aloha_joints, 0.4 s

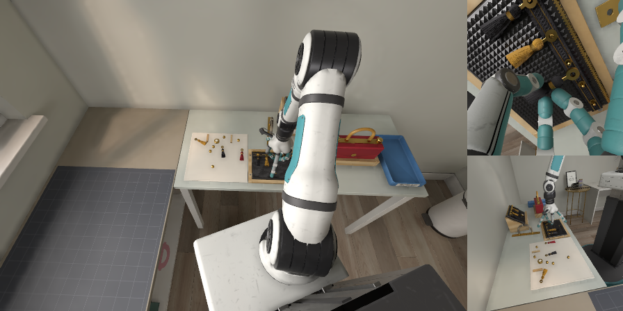R joints 28 45 112 0 22 81, 473 -222 66, 0 0 -100, -34 -94 0, 17, tips 0 -17 147, 101 -33 138, 9 13 147, -9 14 147, -101 -33 139. Torso joints 750. Camera 9 161 924, 52 -19 -83, -34 -94 0
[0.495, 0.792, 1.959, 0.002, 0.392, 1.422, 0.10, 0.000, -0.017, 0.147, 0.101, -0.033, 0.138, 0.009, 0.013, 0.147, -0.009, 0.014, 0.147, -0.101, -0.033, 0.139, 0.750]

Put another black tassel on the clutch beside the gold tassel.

[0.497, 0.848, 1.933, 0.001, 0.362, 1.412, 0.01, 0.000, -0.013, 0.145, 0.101, -0.033, 0.138, 0.007, 0.010, 0.145, -0.008, 0.010, 0.145, -0.101, -0.033, 0.139, 0.750]
